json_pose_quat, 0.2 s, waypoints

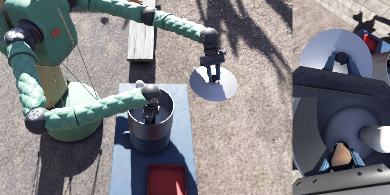R 877 -322 944, 0 0 -100, -9 100 0, 51. L 1112 -48 1074, 41 -47 -78, -75 -66 0, 33. Base. Camera 1163 -1043 2144, -24 56 -80, 92 39 0
{"right": {"position": [0.877, -0.322, 0.944], "rotation": [0.000, -0.046, 0.999, -0.002], "gripper": 0.051}, "left": {"position": [1.112, -0.048, 1.074], "rotation": [0.136, 0.861, -0.388, 0.298], "gripper": 0.033}, "base": [0.000, 0.000, 0.000]}

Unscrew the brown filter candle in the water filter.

{"right": {"position": [0.878, -0.323, 0.944], "rotation": [0.000, -0.045, 0.999, -0.001], "gripper": 0.064}, "left": {"position": [1.112, -0.047, 1.074], "rotation": [0.137, 0.861, -0.387, 0.299], "gripper": 0.021}}
